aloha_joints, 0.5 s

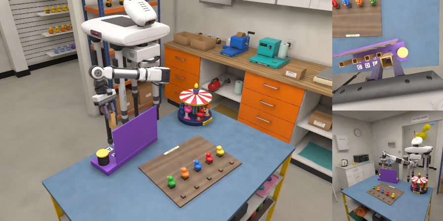R joints 24 109 79 83 -91 -110 -112, 512 -499 1151, 30 3 -95, 11 -99 0, 26. Torso joints 671. Base. Camera 1500 -1070 1846, -61 60 -52, 70 72 0
[0.412, 1.899, 1.375, 1.448, -1.594, -1.917, -1.956, 0.23, 0.671, 0.000, 0.000, 0.000]

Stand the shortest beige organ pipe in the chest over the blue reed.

[0.379, 1.783, 1.565, 1.585, -1.521, -1.714, -2.060, 0.17, 0.671, 0.000, 0.000, 0.000]
